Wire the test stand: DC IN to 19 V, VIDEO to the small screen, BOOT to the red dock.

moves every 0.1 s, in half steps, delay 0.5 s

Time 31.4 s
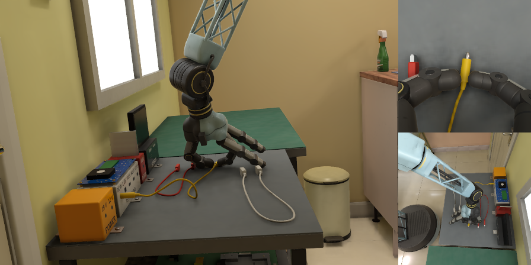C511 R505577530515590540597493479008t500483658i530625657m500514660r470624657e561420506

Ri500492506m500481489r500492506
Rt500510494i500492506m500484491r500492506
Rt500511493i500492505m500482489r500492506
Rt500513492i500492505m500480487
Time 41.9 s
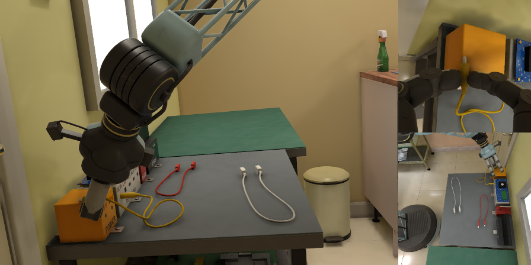C511 R446558430455577545509454588005t500485657i530608670m500513660r470608669e566451450

hold
hold
hold
Rm500499500
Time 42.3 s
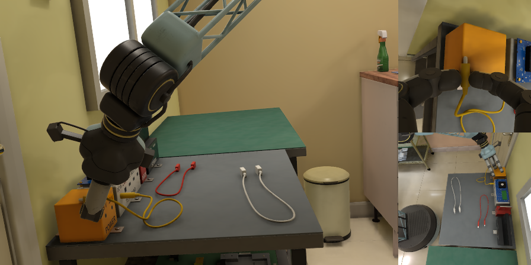C511 R446559430455577545509454588008t500484657i530609669m500515660r470610668e566451450

hold
Rm500498500
hold
hold
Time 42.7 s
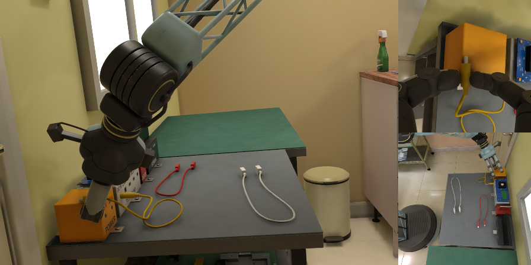C511 R446559430455577545509454588010t500482657i530609669m500516660r470610668e566451450

hold
Rm500498500
hold
Rm500497500
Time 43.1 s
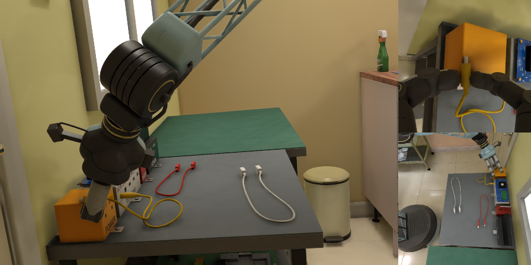C511 R446559430455577545509454588010t500482657i530609669m500516660r470610668e566451450

hold
hold
hold
hold
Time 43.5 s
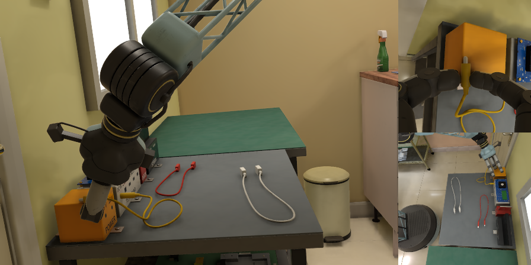C511 R446559430455577545509454588010t500482657i530609669m500516660r470610668e566451450

hold
hold
hold
hold
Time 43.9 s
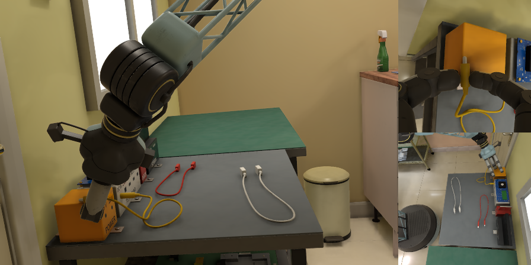C511 R446559430455577545509454588009t500482657i530609669m500515660r470610668e566451450

hold
hold
Rm500499500
hold
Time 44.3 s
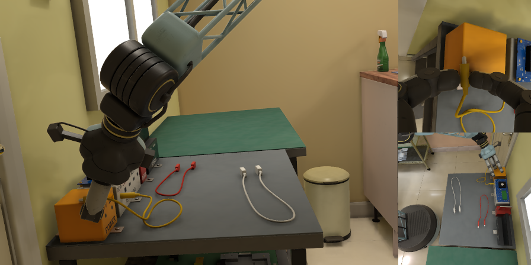C511 R446559430455577545509454588009t500482657i530609669m500515660r470610668e566451450

Rt500500501i500507495r500506495
R499504502506500500500t500503501i500516488r500515489
R501504502518500497500t500504501
R502504501520500497500t500501500i500509493
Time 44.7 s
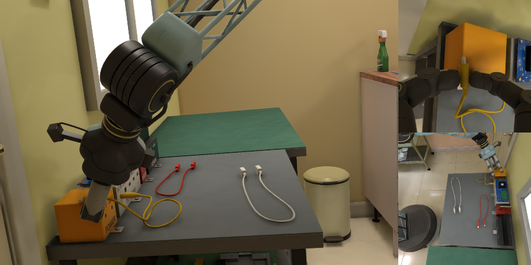C511 R446559430455577545509454588009t500482657i530609669m500515660r470610668e566451450

Rt500506496i500499501m500490495r500499500
Rt500510493i500494505m500481489r500495504
Rt500513491i500492507m500478486r500492506
Ri500492506m500481489r500493505
Rt500514492i500492506m500481489r500495503
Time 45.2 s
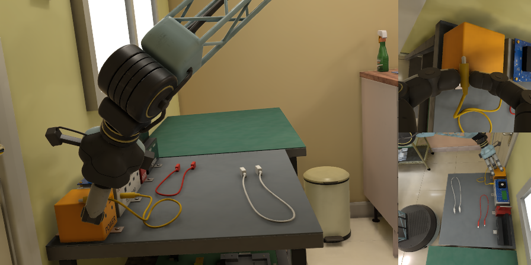C511 R446559431455575549508449586009t500483658i530622659m500515660r470623659e567456448

Ri500492506r500498501
Ri500492505r500501499
Ri500492505m500481490r500503498
hold
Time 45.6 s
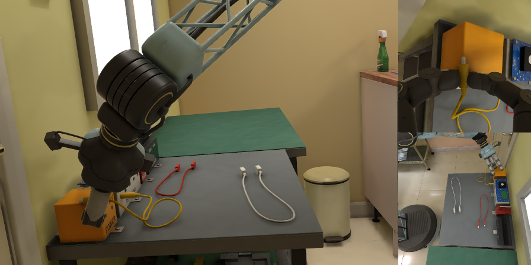C511 R446559430456573552508446583005t500483657i530618663m500512658r470613667e568459446

Ri500494503
R510498501
R524490497i500495503
R541486495498502499500i500495502
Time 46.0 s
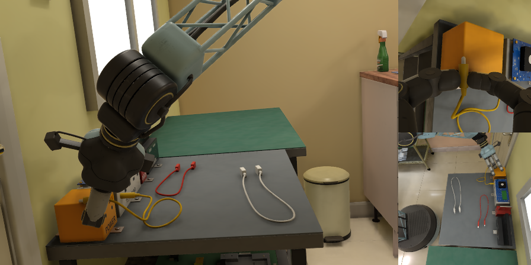C511 R446559430456573552508446583005t500484657i530608670m500512658r470604673e568460446

R551488498494504500500t500512493i500495502m500483491r500503498
R554500508492506500500t500511494i500497501m500485493e501422504
R551514517490508497500t500512493i500497501m500484491e502440507
R540530518490506497500t500513492m500481489e497470510
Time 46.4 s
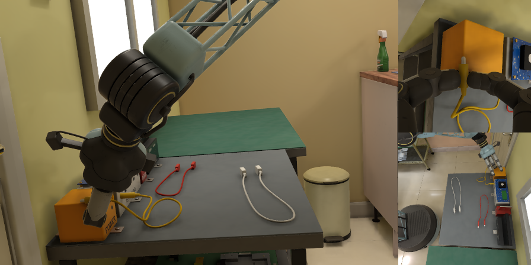C511 R447559430456573552508446583005t500484657i530602673m500512659r470604673e568458446

R528542519492506498500t500513491m500480488e495496515
R514548517494504498500t500512492m500483490
R503542509496504499500t500508495i500498501m500488494r500502498
R499530504t500506496m500492496
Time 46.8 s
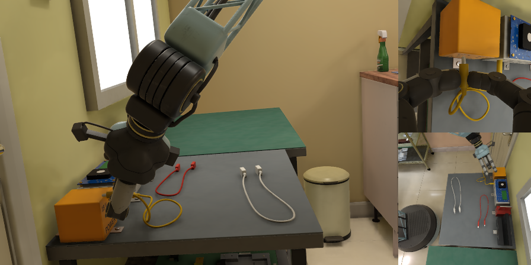C511 R458558431457575550511449585005t500484658i530596676m500512659r470604673e567442447

Rr500503498
Ri500501500
Rr500506496
hold
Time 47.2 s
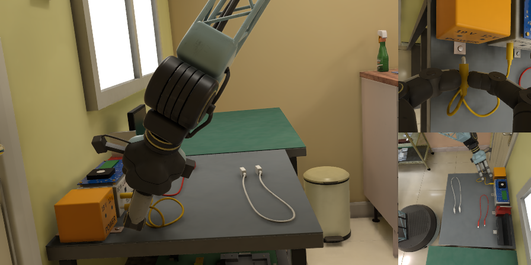C511 R463567434459578548514453587005t500484657i530594676m500513659r470604673e567439449

R492500500
R479498500499502502500
R473498500
R472498502501502502500
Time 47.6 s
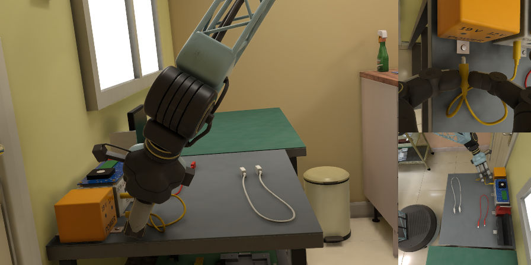C511 R463569435460578548514454588006t500484657i530594677m500513660r470603674e566443450

R479500502
R485500500
R491498502
R493498502
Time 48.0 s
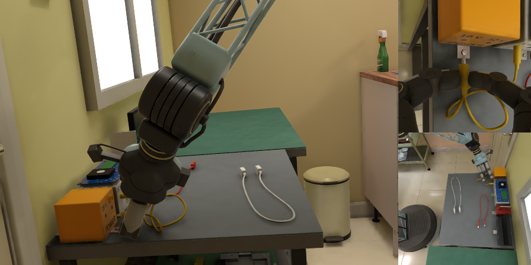C511 R460569434460578548515454588006t500484657i530595677m500513660r470602674e566445450

R491500502
R491500502
R491500502m500490495
R489498503t500508496m500487494
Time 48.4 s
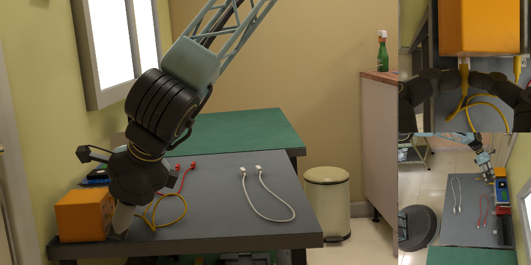C511 R456569434460577549516454587006t500484657i530594677m500513660r470602674e566451450

Rt500509495m500485493
Rt500510494m500483491
R494498500t500511493m500481490
Rt500513493m500480489
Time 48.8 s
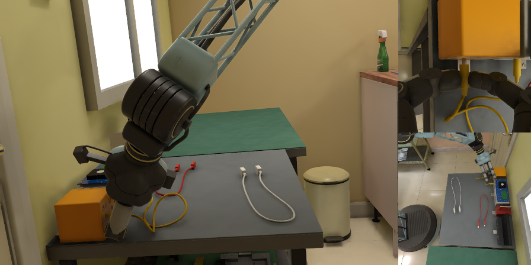C511 R455569435460577549516454587006t500484657i530594677m500513660r470602674e566452450

hold
hold
R489500503t500512493
R484500504
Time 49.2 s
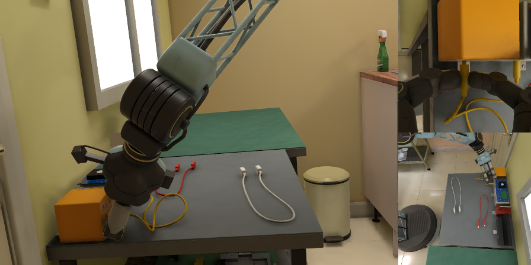C511 R455569435459577549516454587005t500485657i530594677m500513659r470602674e566453450

hold
hold
R493498502
hold
hold
